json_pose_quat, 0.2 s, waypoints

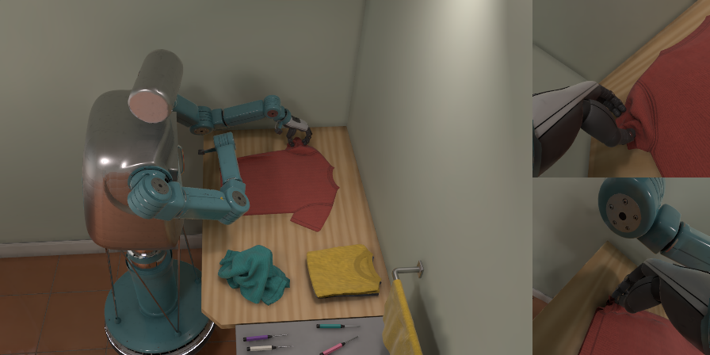R 316 262 797, 1 9 -100, 18 98 9, 0, tips 12 46 122, 21 50 124, 1 54 125. L 617 328 785, 3 0 -100, -99 -14 -3, 37, tips 15 -22 123, 21 -74 125, 4 -74 125. Base. Camera 239 -1271 2220, 11 70 -71, 99 -14 2
{"right": {"position": [0.316, 0.262, 0.797], "rotation": [0.000, 0.088, 0.995, 0.044], "gripper": 0.000, "thumb": [0.012, 0.046, 0.122], "index": [0.021, 0.050, 0.124], "middle": [0.001, 0.054, 0.125]}, "left": {"position": [0.617, 0.328, 0.785], "rotation": [0.010, -0.754, 0.657, -0.009], "gripper": 0.037, "thumb": [0.015, -0.022, 0.123], "index": [0.021, -0.074, 0.125], "middle": [0.004, -0.074, 0.125]}, "base": [0.000, 0.000, 0.000]}

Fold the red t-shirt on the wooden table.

{"right": {"position": [0.317, 0.262, 0.797], "thumb": [0.019, 0.073, 0.107], "index": [0.019, 0.030, 0.113], "middle": [0.004, 0.042, 0.119]}, "left": {"position": [0.615, 0.329, 0.780], "rotation": [0.010, -0.754, 0.657, -0.008], "gripper": 0.028, "thumb": [0.016, -0.032, 0.122], "index": [0.021, -0.069, 0.124], "middle": [0.004, -0.071, 0.125]}}
